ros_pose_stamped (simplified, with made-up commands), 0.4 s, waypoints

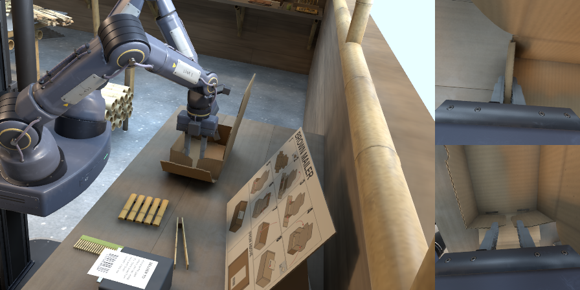R 453 54 80, 2 0 -100, 100 -7 2, 34. L 492 290 35, 47 -3 -88, -7 -100 0, 10. Base. Camera 605 -1068 691, -7 89 -45, 98 15 13
right_pose: {position: {x: 0.4529, y: 0.0539, z: 0.0801}, orientation: {x: 0.730, y: 0.683, z: 0.011, w: 0.007}}
right_gripper: {position: 0.0338}
left_pose: {position: {x: 0.4915, y: 0.2902, z: 0.0354}, orientation: {x: 0.970, y: -0.032, z: 0.242, w: 0.009}}
left_gripper: {position: 0.0101}
base: {forward: 0.0000, left: 0.0000, turn_left: 0.000}

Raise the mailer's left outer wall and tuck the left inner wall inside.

right_pose: {position: {x: 0.4510, y: 0.0519, z: 0.0721}, orientation: {x: 0.730, y: 0.683, z: 0.008, w: 0.008}}
right_gripper: {position: 0.0360}
left_pose: {position: {x: 0.4921, y: 0.2891, z: 0.0220}, orientation: {x: 0.970, y: -0.032, z: 0.240, w: 0.008}}
left_gripper: {position: 0.0066}
base: {forward: 0.0008, left: 0.0004, turn_left: 0.000}
